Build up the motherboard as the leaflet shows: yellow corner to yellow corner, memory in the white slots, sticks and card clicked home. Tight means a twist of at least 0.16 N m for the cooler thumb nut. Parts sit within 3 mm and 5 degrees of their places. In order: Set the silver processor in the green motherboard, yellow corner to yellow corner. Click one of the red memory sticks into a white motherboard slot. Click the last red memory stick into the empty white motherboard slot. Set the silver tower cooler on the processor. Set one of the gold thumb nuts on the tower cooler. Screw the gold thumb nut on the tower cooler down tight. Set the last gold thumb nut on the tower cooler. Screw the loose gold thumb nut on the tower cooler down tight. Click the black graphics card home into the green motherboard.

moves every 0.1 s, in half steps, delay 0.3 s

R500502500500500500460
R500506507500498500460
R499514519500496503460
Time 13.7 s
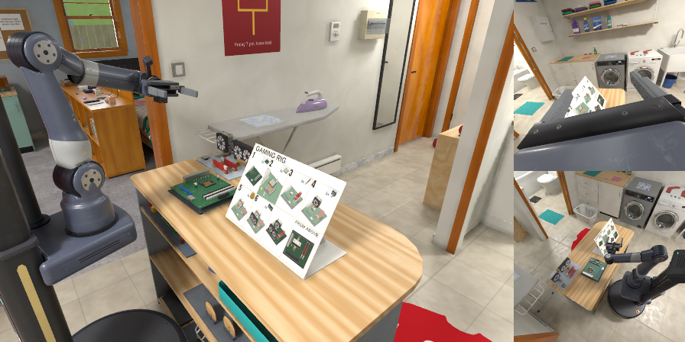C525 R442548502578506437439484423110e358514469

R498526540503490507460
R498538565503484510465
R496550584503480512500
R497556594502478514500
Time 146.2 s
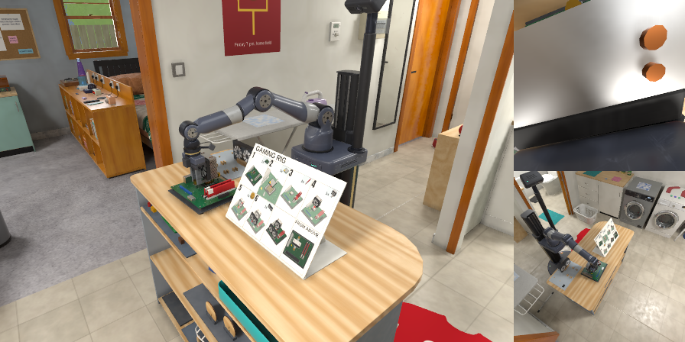C525 R432655560503600502566499424027e501574600

R468500478
R482502475
R504502484
R525502502
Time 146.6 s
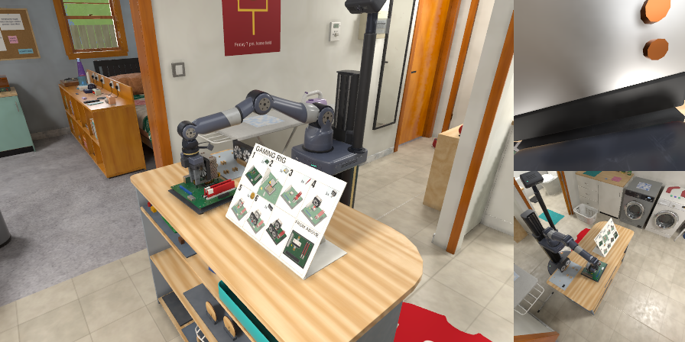C525 R430655558504600502566499424028e500578600

R532502522
R522500526
R497500518
R474500500
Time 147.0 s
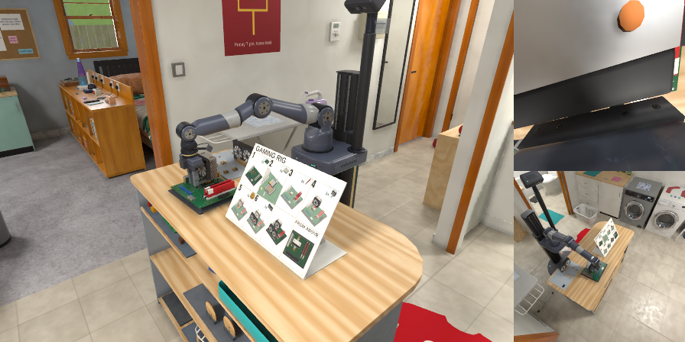C525 R431655557503600502565500424027e500581598

R469502481
R483502478
R507502483
R526500500
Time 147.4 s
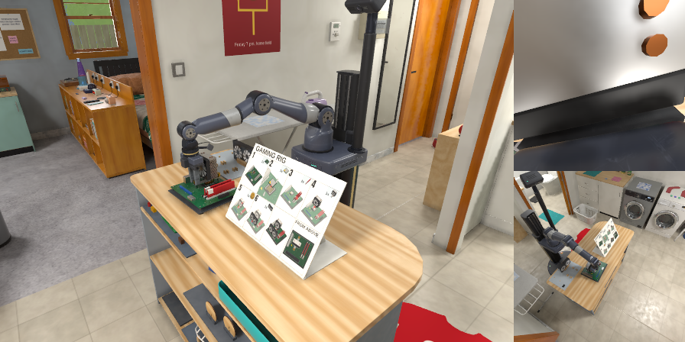C525 R430655558503600502566499424027e500578600

R532500522
R521500528
R499500519
R477502499
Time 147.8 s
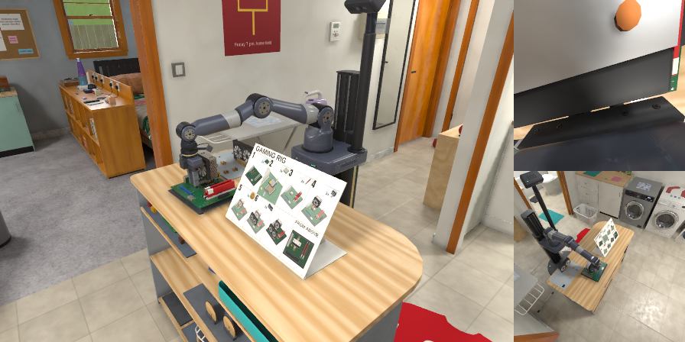C525 R430655556502600502565500424027e500581598

R469502481
R483502478
R506502485
R526502500
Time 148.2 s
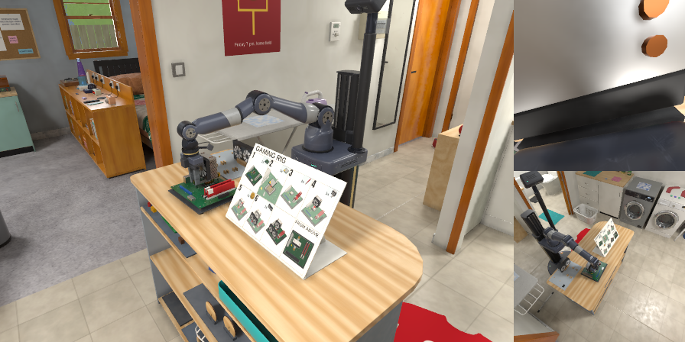C525 R430655558503600502566499424027e500578600

R530500521
R520500525
R499500519
R476500501
